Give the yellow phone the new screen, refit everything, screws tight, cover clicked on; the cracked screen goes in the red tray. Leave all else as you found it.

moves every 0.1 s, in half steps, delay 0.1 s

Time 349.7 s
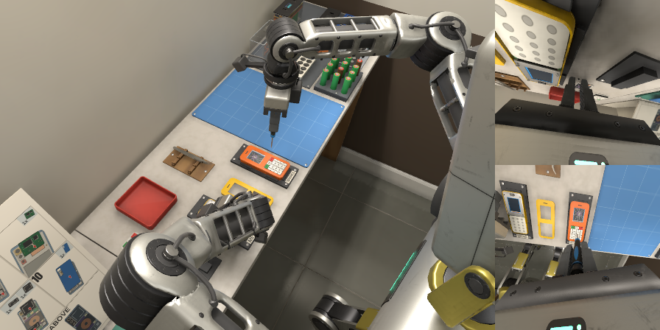C552 R522650393500600500516500599015e594598398 L477687347441576525460499408010e478601286

hold
hold
L500500500500500500496
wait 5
L500500500500500500497
hold
hold
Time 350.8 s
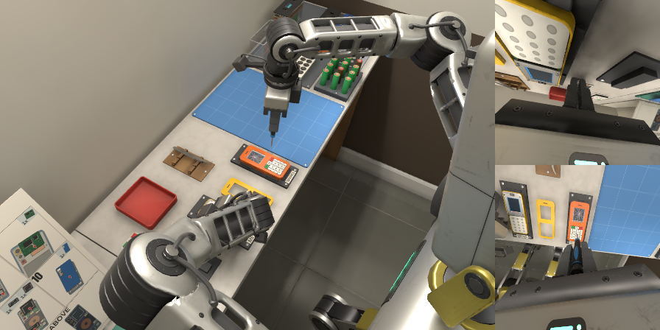C552 R522650393500600500516500599015e594598398 L477687347441576525460499408003e478601286

L500500500500500500509
hold
hold
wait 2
L500490500
L500478500
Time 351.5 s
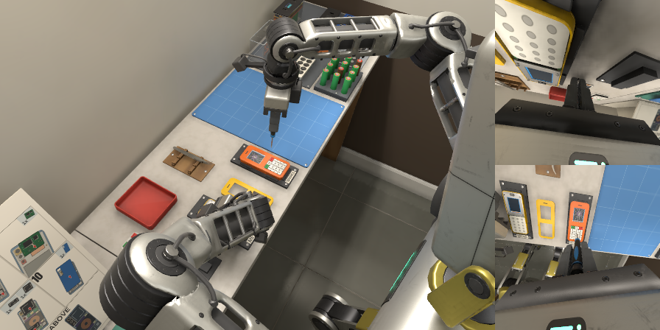C552 R522650393500600500516500599015e594598398 L477687347441576525460499408004e478601285

L500472500
L500472500
L502460501498500499500
L506452502497502495500e505466481
L515466504493502484500
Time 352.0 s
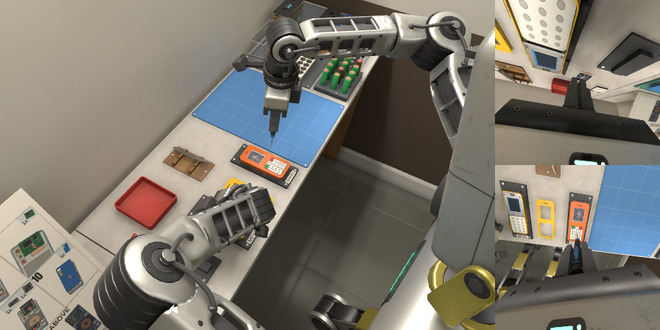C552 R522650393500600500516500599015e594598398 L477678347441577525460499408004e478595282

L525488507487504474500
L530502511485506470500
L531504512485506470500
L531504512485506468500
L532504511485506468500
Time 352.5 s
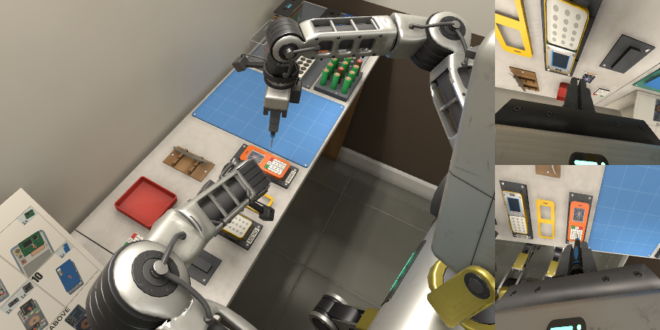C552 R522650393500600500516500599015e594598398 L484676349462591517455498411004e477597281

L531504509487504469500
L531502509485504470500
L531502509484506469500
L531506509485506470500e503520518
L523522506489504478500e503522518
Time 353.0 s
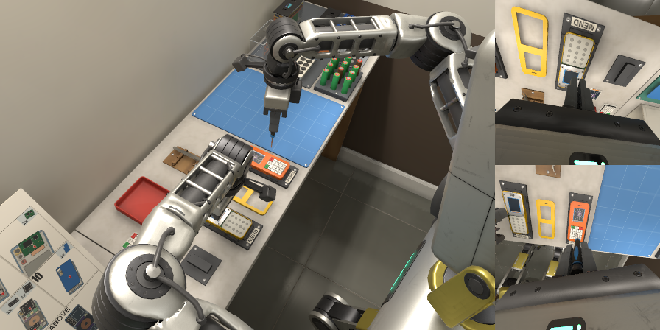C552 R522650393500600500516500599015e594598398 L493676352491600505451500413004e476603284

L515536504493502487500
L506530502
hold
hold
hold
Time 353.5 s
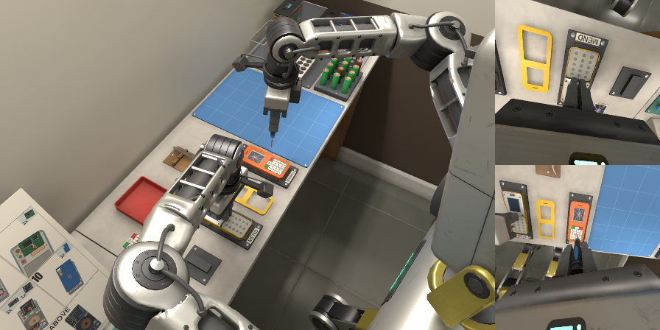C552 R522650393500600500516500599015e594598398 L496682353500600500450500414004e476607286

hold
L498502499
L500506500
L499508502500502500500
L499506502499502502500
L500504500
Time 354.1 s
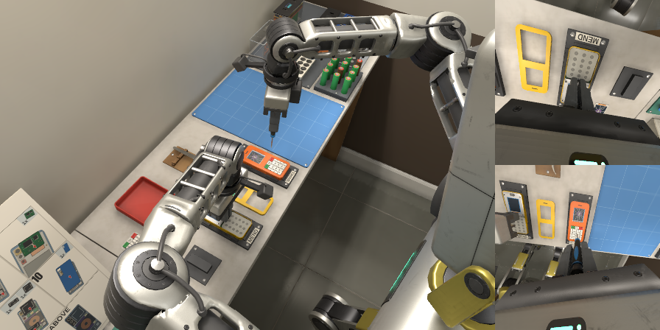C552 R522650393500600500516500599015e594598398 L495683353499600500449500414004e476608286

hold
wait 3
L499500502
L499500502501500498500
L499500502
hold
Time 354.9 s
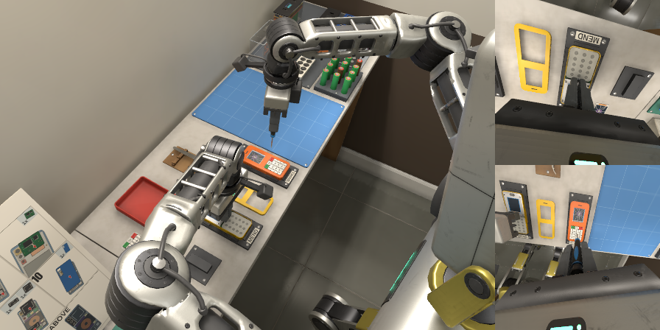C552 R522650393500600500516500599015e594598398 L495683353500600500449500414004e476608286

L499500502
L496500502
hold
hold
L497500500
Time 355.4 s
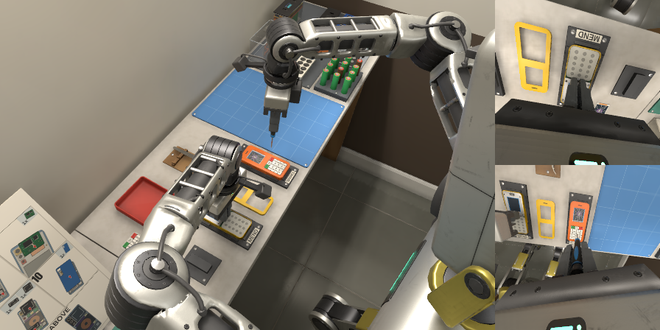C552 R522650393500600500516500599015e594598398 L495683353500600500449500414004e476608286

hold
L496500502
hold
L499498502
hold
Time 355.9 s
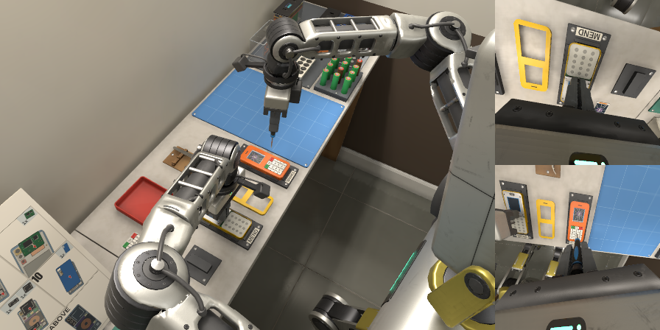C552 R522650393500600500516500599015e594598398 L494683354500600500449500414004e476608286

hold
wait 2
L501500498
L503498500
hold
hold
